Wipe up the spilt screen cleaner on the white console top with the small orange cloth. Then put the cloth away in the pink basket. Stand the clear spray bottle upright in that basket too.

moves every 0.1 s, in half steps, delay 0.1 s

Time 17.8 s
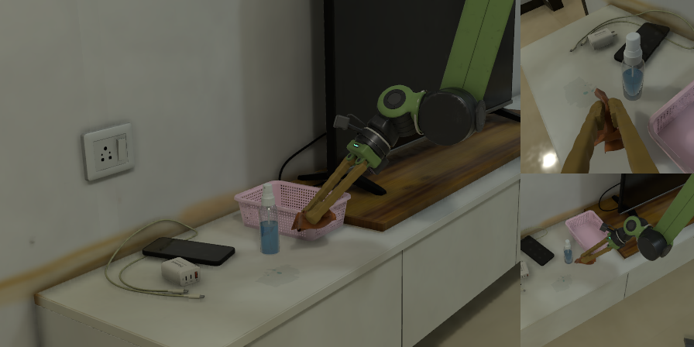C516 R517621607431567471462500592003e611464594

hold
hold
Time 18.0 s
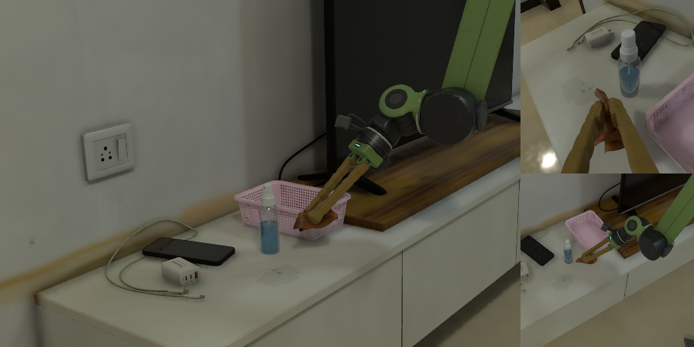C516 R517621607431567472462500593003e611463593

hold
R491504483499496502500
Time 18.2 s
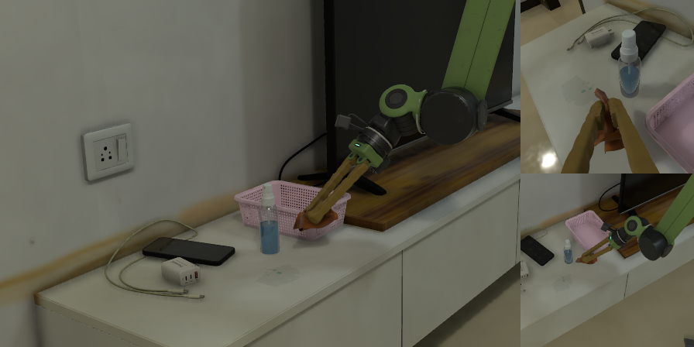C516 R517621607431567472462500592003e611463593

R478510469498494503500
R464518457499492506500
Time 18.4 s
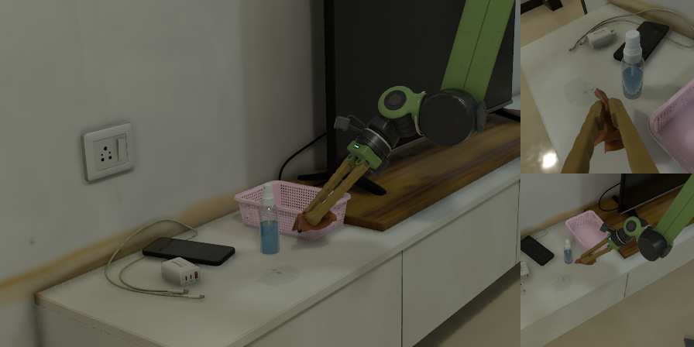C516 R515622604431566470460500592003e610465592

R453524449498490508500
R444532448496490507500
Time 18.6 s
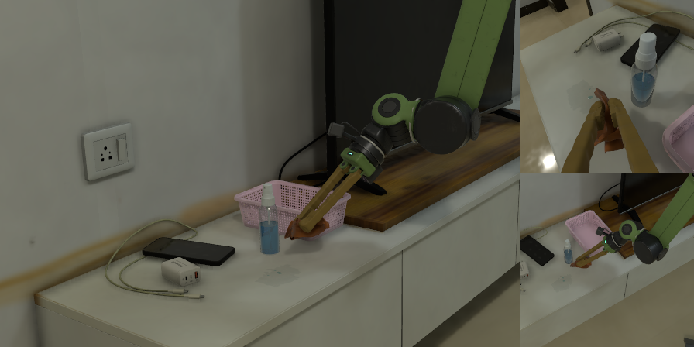C516 R510625598431564467457500590003e607470590

R439534453496490507500
R442534461496492507500
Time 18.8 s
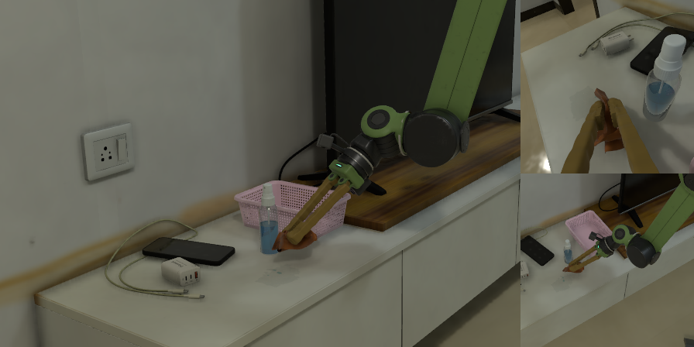C516 R504629593431562463453500588003e603476588

R451532468496494507500
R474528476
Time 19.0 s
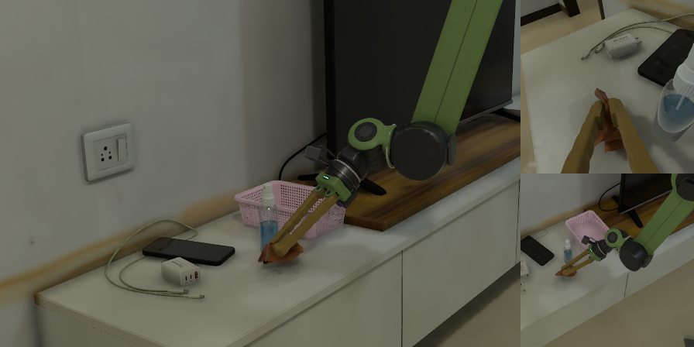C516 R498633590430559460451500587003e601482586

R495522481
R510510478
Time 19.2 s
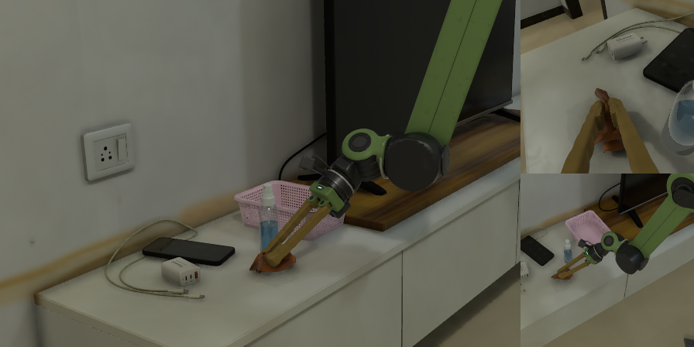C516 R497635588430559460451500587003e600485585

R516504472
R512498470
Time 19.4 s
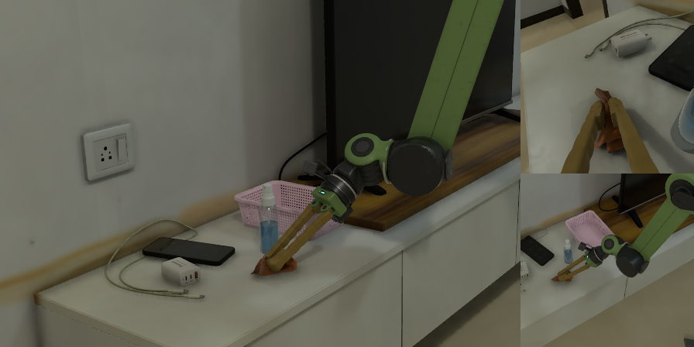C516 R499636585430559460451500587003e600484584

R506500473
R494498490
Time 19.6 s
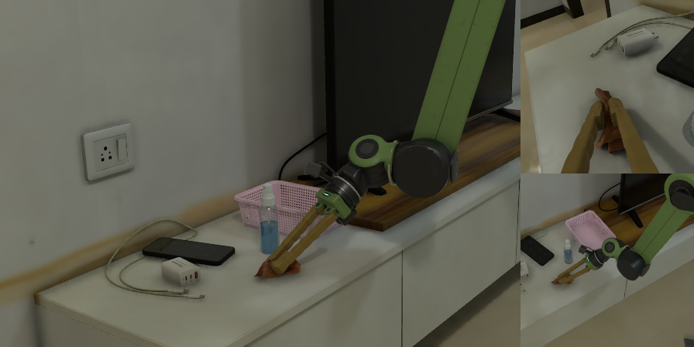C516 R499636582430559460451500587003e599484583

R484498507
R480498523
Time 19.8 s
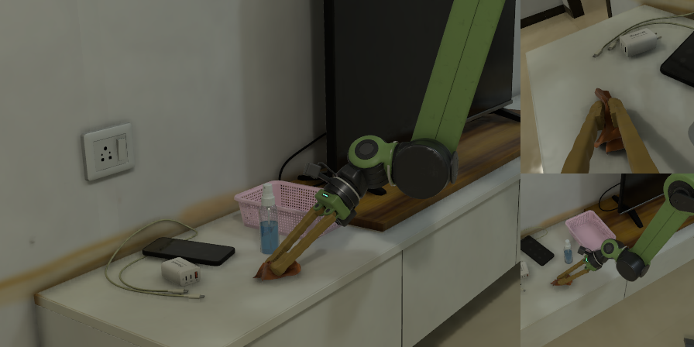C516 R498636583430559460451500587003e599484583

R482500529
R488500518
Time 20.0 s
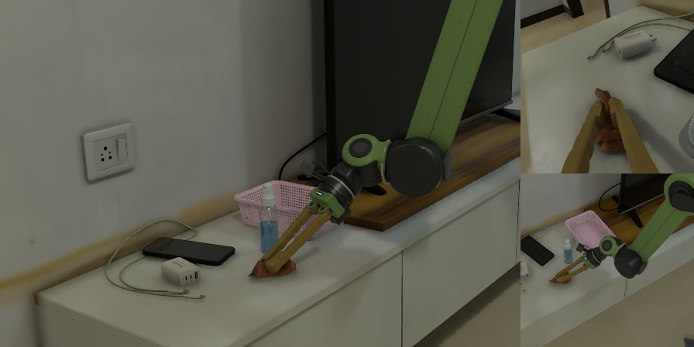C516 R496636586430559460451500587003e599485584

R493498505
R503498486
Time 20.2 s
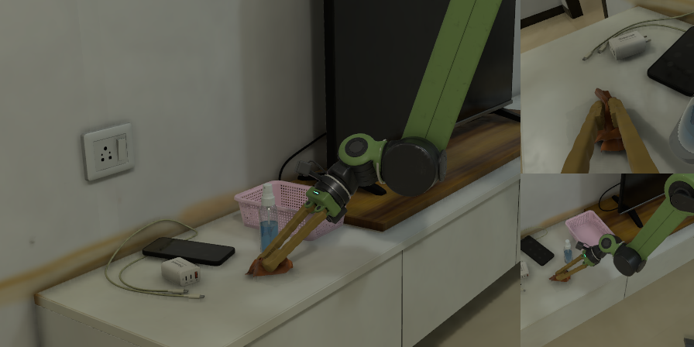C516 R495636587430559460451500587003e599486584

R513498473
R518498469
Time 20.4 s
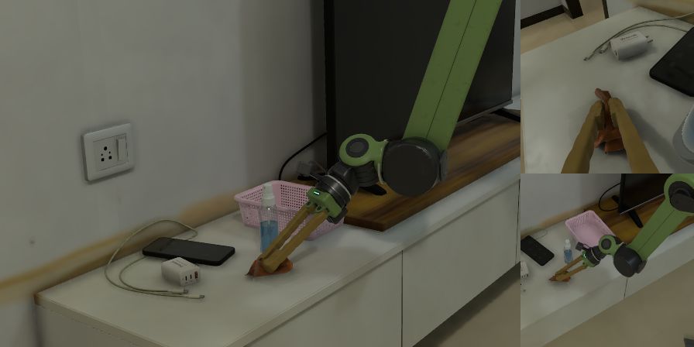C516 R496636584430559460451500587003e599485583

R519498474
R520500488
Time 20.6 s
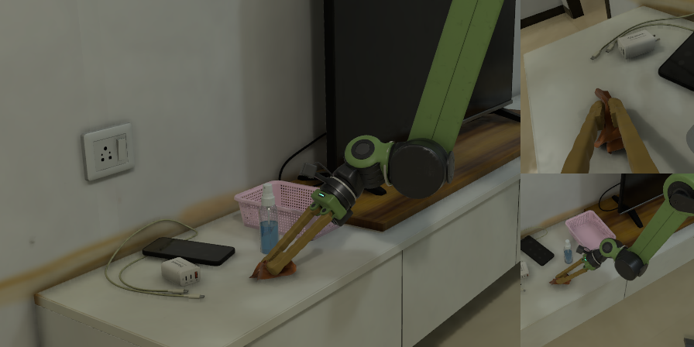C516 R498636581430559460451500587003e599484582

R518498505
R504498521
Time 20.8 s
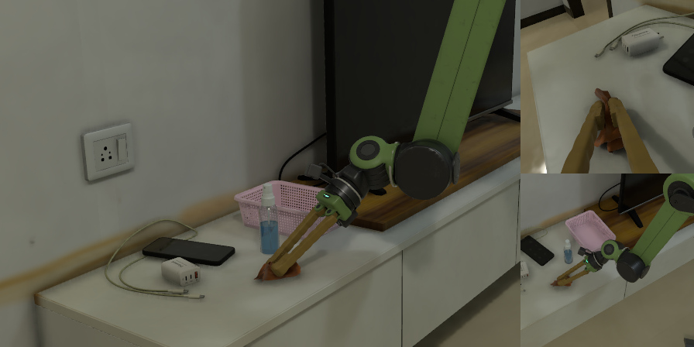C516 R500636581430559460451500587003e599484582

R491498529
R484500532
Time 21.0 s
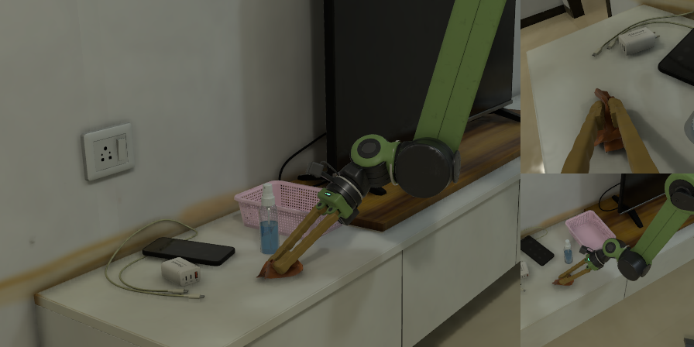C516 R499636585430559460451500587003e600484584

R483496530
R494482524
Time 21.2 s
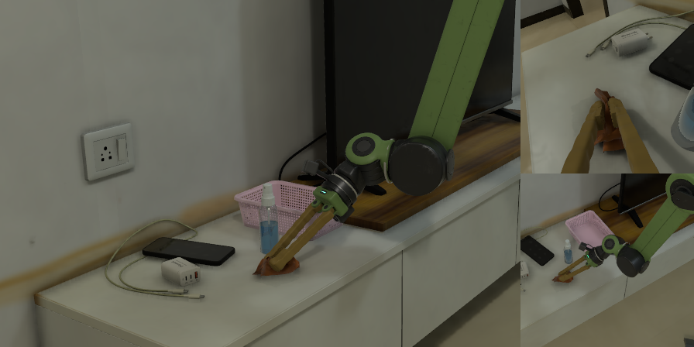C516 R498636588430559460451501587003e600485586

R507468520
R535458528502500501500
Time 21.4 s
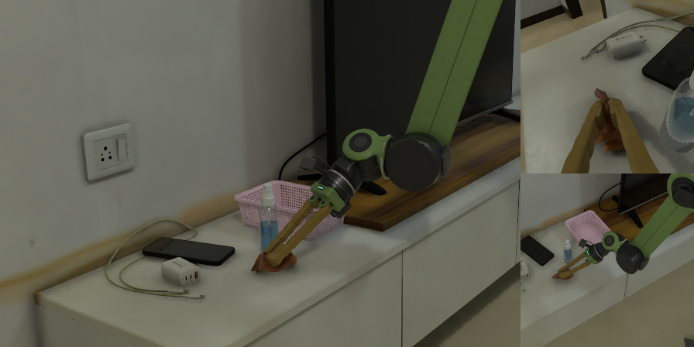C516 R498632590430559460451500587003e601482587

R557454537502498501500
R571454549499498502500
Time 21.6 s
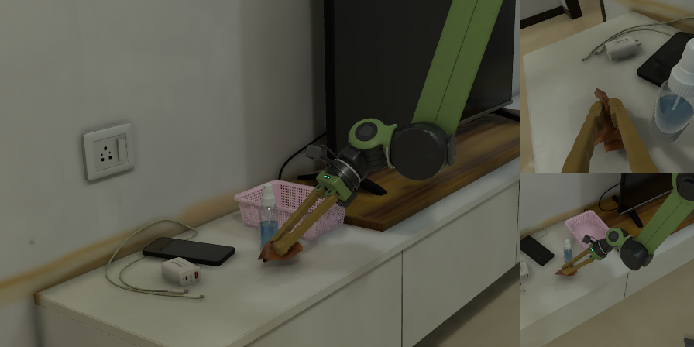C516 R504628594430559460450499587003e604476590

R570460555
R556470552
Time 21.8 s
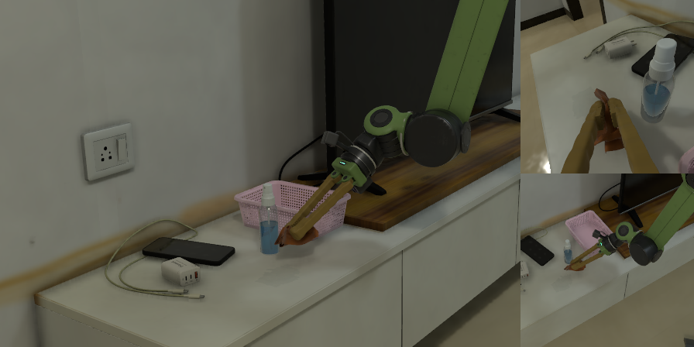C516 R512623600429558460450500587003e609472595

R538480539501502498500
R518490521
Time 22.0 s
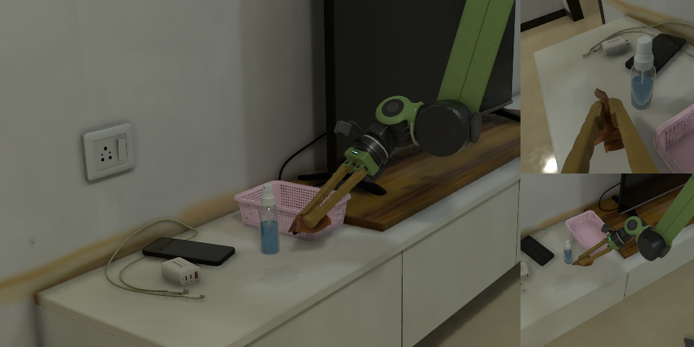C516 R516621605429559460450500587003e611469598

hold
R500500500
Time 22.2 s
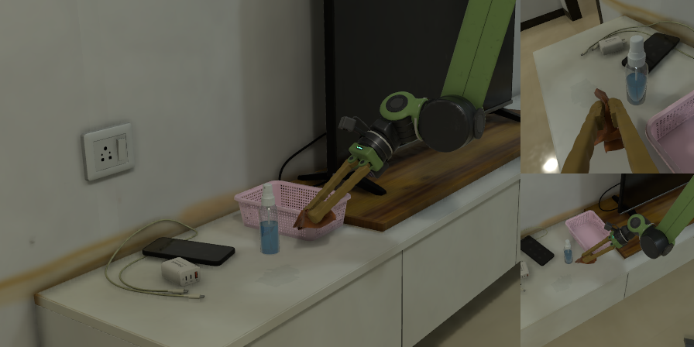C516 R517621606430559460451500587003e612469598

hold
R500498500
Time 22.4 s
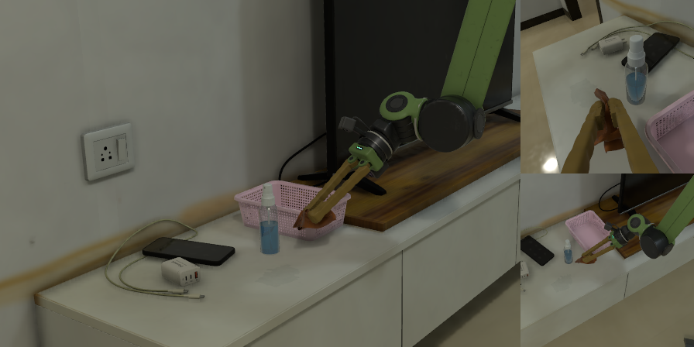C516 R517621606430559460451500587003e612469598

R502486505500504500500
R504474514500510500500
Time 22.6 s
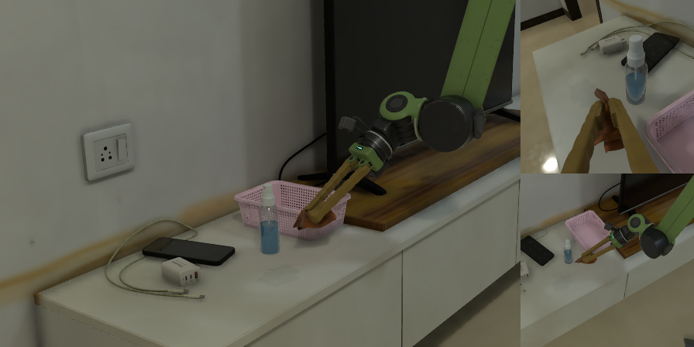C516 R517620607429559461452500588003e612468598

R505460528500518500500
R502452545500526500500
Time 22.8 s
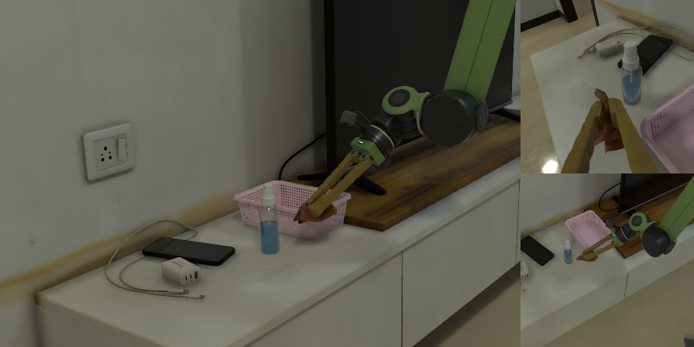C516 R518616610427559465457500590003e614464598

R494458561501530498500
R484476569501532498500
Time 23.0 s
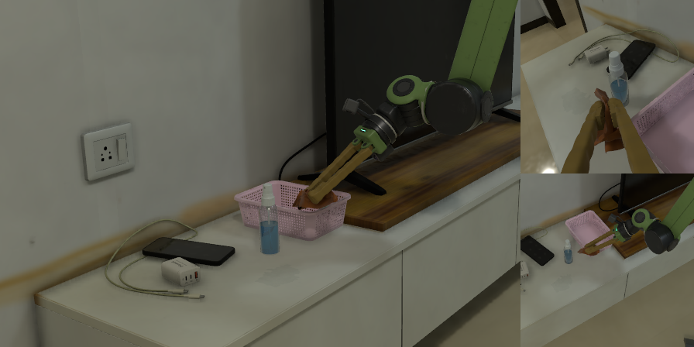C516 R517611616424560473467500594003e616459598

R479498575501534498500
R476514576503536499500
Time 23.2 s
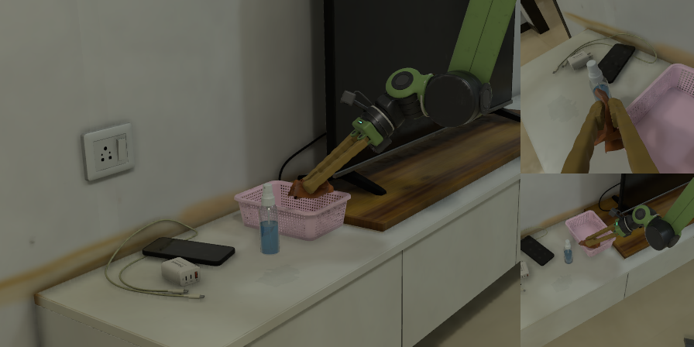C516 R515611624422560482478501598003e617459598

R472528578502536497500
R470536575502534497500
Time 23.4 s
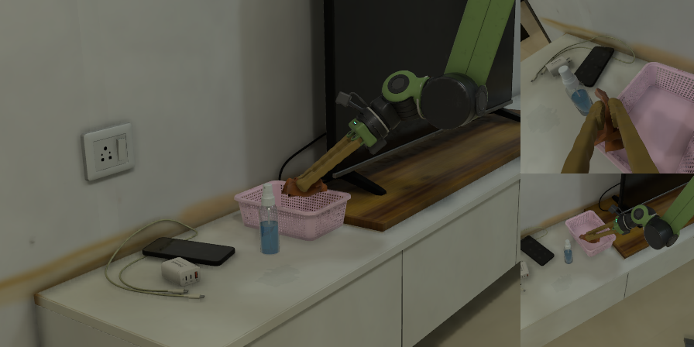C516 R512614632421561492491501600003e616461599

R468546574502534497500
R466550570502534497500
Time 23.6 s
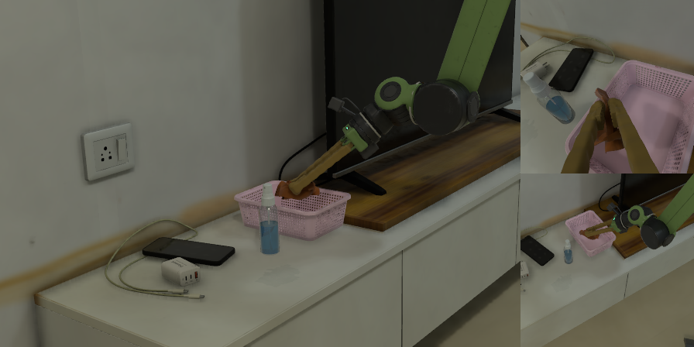C516 R509619640422562502503501600003e614467600

R466554566502532497500
R468554558500530496500
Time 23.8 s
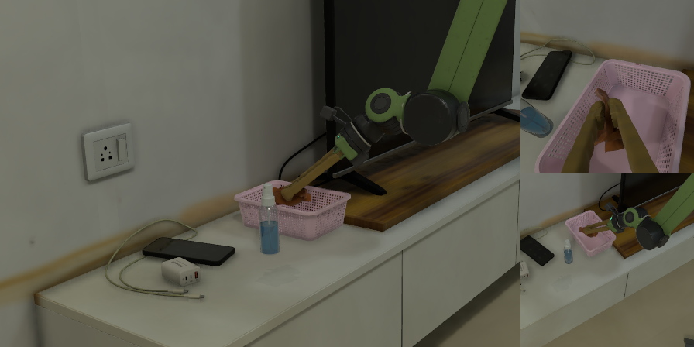C516 R505624648423563511514500599003e612473600

R476550539500522496500
R485538519501512498500
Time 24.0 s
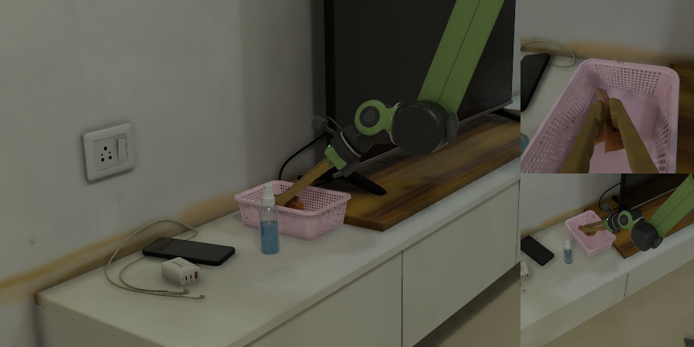C516 R502630652425564517523501597003e610478600

R491528509
R496516503500502500540
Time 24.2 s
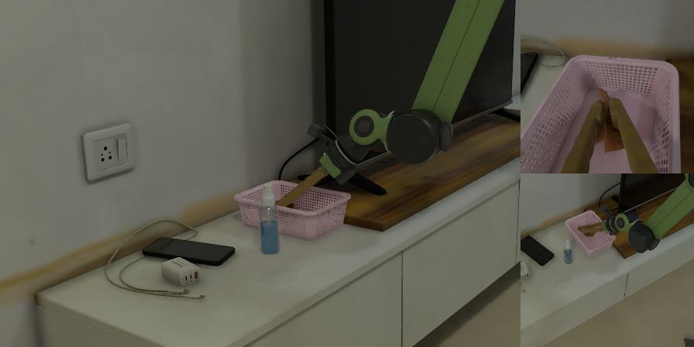C516 R501633654426564519525500597003e609482600

R498506499501500498540
R501500498501500498540
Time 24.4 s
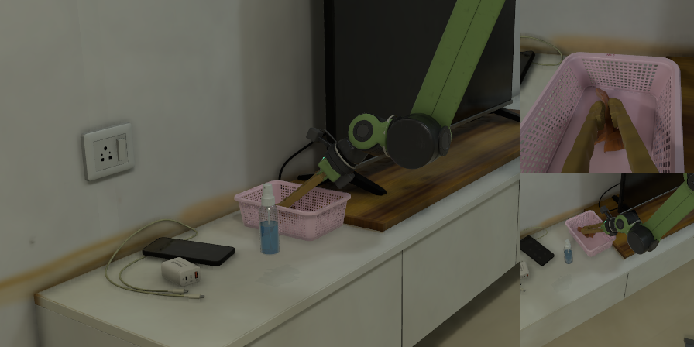C516 R501634654426564519525500597006e609483600

R501500498500500500540
hold
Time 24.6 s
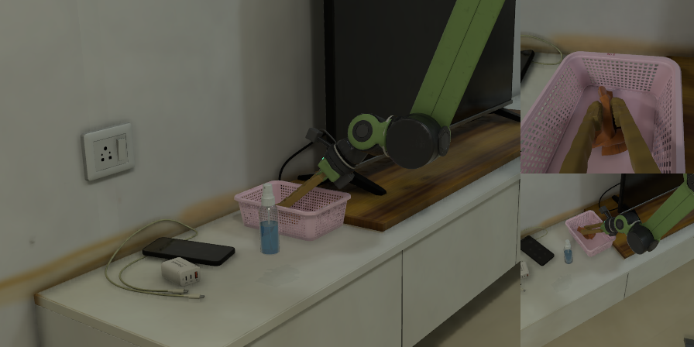C516 R501635654426564519525500597018e609483600

hold
hold
